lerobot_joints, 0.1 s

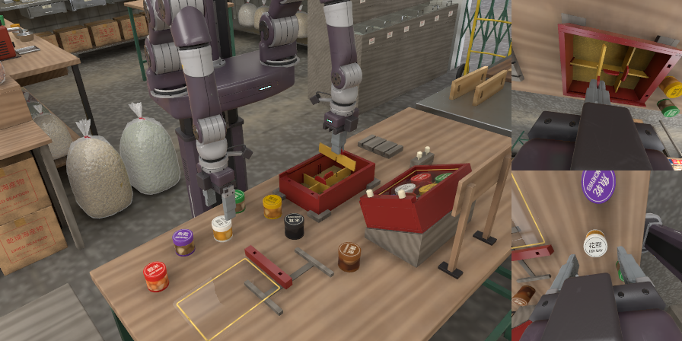R joints 7 35 31 104 -1 11 75, 392 -232 92, 0 0 -100, -99 -14 0, 74. L joints -4 32 27 106 3 20 9, 385 163 125, -8 -1 -100, 14 -99 0, 3. Torso joints 839. Base. Camera 1206 -576 731, -74 42 -52, 52 85 -7
{"right_j1.pos": 7.3, "right_j2.pos": 34.9, "right_j3.pos": 30.7, "right_j4.pos": 103.9, "right_j5.pos": -0.6, "right_j6.pos": 10.6, "right_j7.pos": 75.2, "right_grip.pos": 79, "left_j1.pos": -3.8, "left_j2.pos": 31.7, "left_j3.pos": 27.0, "left_j4.pos": 105.8, "left_j5.pos": 2.8, "left_j6.pos": 20.2, "left_j7.pos": 9.0, "left_grip.pos": 3, "t1.pos": 838.9, "forward.pos": 0.0, "left.pos": 0.0, "turn_left.pos": 0.0}

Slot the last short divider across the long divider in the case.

{"right_j1.pos": 7.3, "right_j2.pos": 34.9, "right_j3.pos": 30.7, "right_j4.pos": 103.9, "right_j5.pos": -0.6, "right_j6.pos": 10.6, "right_j7.pos": 75.2, "right_grip.pos": 79, "left_j1.pos": -3.9, "left_j2.pos": 32.6, "left_j3.pos": 27.3, "left_j4.pos": 105.2, "left_j5.pos": 2.9, "left_j6.pos": 19.5, "left_j7.pos": 9.1, "left_grip.pos": 0, "t1.pos": 838.9, "forward.pos": 0.0, "left.pos": 0.1, "turn_left.pos": 0.0}
